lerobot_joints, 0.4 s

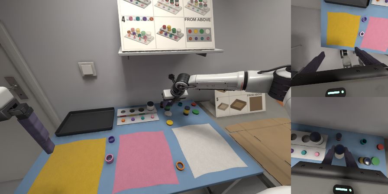R joints 111 60 -123 94 -106 55 56, 601 -410 76, 49 -14 -86, -27 -96 0, 39. L joints 123 45 -98 107 -63 98 -117, 398 189 240, 0 0 -100, 0 -100 0, 128. Torso joints 300. Base. Head -25 32. Camera 151 -38 491, 77 -36 -53, -42 -91 0
{"right_j1.pos": 111.0, "right_j2.pos": 59.9, "right_j3.pos": -123.0, "right_j4.pos": 93.7, "right_j5.pos": -106.2, "right_j6.pos": 55.4, "right_j7.pos": 56.1, "right_grip.pos": 30, "left_j1.pos": 122.7, "left_j2.pos": 44.7, "left_j3.pos": -97.6, "left_j4.pos": 107.4, "left_j5.pos": -63.2, "left_j6.pos": 97.9, "left_j7.pos": -116.8, "left_grip.pos": 100, "t1.pos": 299.5, "forward.pos": 0.0, "left.pos": 0.0, "turn_left.pos": 0.0, "pan.pos": -24.9, "tilt.pos": 32.0}

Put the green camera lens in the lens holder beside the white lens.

{"right_j1.pos": 110.7, "right_j2.pos": 51.8, "right_j3.pos": -122.6, "right_j4.pos": 98.2, "right_j5.pos": -108.7, "right_j6.pos": 58.6, "right_j7.pos": 68.8, "right_grip.pos": 23, "left_j1.pos": 122.8, "left_j2.pos": 44.7, "left_j3.pos": -97.6, "left_j4.pos": 107.5, "left_j5.pos": -63.2, "left_j6.pos": 97.9, "left_j7.pos": -116.7, "left_grip.pos": 100, "t1.pos": 299.6, "forward.pos": -0.1, "left.pos": 0.0, "turn_left.pos": 0.0, "pan.pos": -24.7, "tilt.pos": 32.1}
